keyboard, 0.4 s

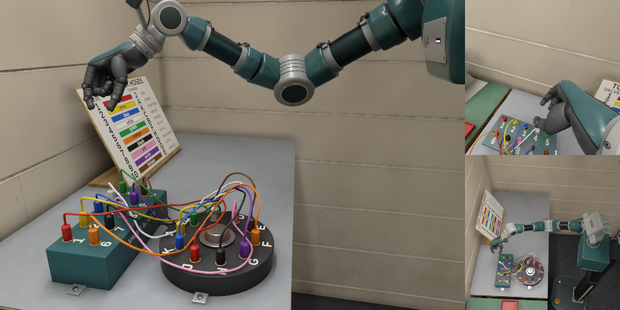R -262 112 645, -12 88 -46, -98 -2 22, 15, tips 15 26 124, 15 68 125, 7 43 74, -10 40 66, -22 39 60. Base. Camera 404, 0 32 95, 100 -1 0

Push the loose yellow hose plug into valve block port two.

esc
